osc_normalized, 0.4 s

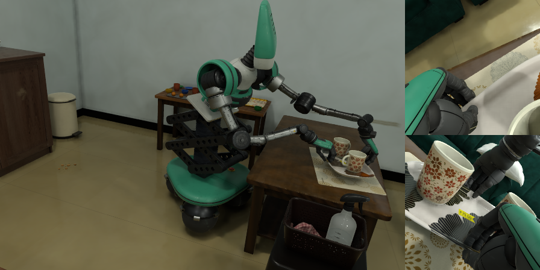R 605 191 520, 28 19 -94, 80 50 33, 2, tips 15 37 122, 20 53 122, 4 56 122, -12 57 121, -28 59 109. L 749 292 519, -28 -17 -94, -80 -51 33, 0, tips 15 -51 118, 19 -63 125, 3 -63 125, -13 -64 123, -28 -61 109. Base. Camera 988 -1343 1183, -57 73 -38, 76 64 8

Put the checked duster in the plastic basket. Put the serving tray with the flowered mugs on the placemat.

[-0.038, 0.198, -0.165, 0.001, -0.010, -0.111, 1.00, 0.005, -0.001, -0.006, 0.000, 0.000, 0.000, 0.000, 0.000, 0.000, 0.000, -0.023, -0.012, 0.000, 0.000, 0.000, 0.000, 0.137, -0.162, 0.006, -0.005, -0.115, 1.00, -0.004, 0.005, 0.010, 0.000, 0.000, 0.000, 0.000, 0.000, 0.000, 0.000, 0.000, 0.000, 0.000, 0.000, 0.000, 0.000, 0.000, 0.000]
